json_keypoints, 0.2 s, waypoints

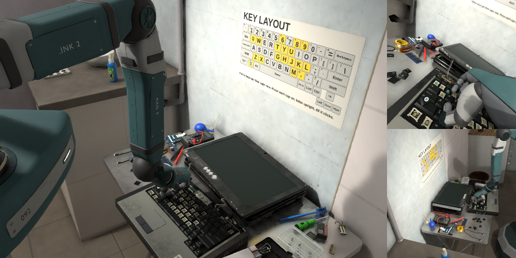R 291 425 28, -15 21 -97, 77 64 1, 18, tips 17 23 107, 17 68 108, 7 43 74. Base. Camera 387 -313 695, -4 86 -51, 100 5 0
{"arm": {"points": [309.9, 399.9, 144.4, 276.7, 412.9, 28.2, 306.0, 437.1, 28.7], "thumb": [16.9, 22.6, 106.6], "index": [17.1, 67.8, 108.0], "middle": [6.5, 43.4, 74.2]}, "base": [0.0, 0.0, 0.000]}

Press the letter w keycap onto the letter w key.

{"arm": {"points": [306.8, 397.0, 150.0, 268.4, 406.8, 35.3, 297.6, 429.6, 33.4], "thumb": [16.9, 24.6, 106.6], "index": [17.0, 67.8, 108.0], "middle": [6.5, 43.5, 74.5]}}
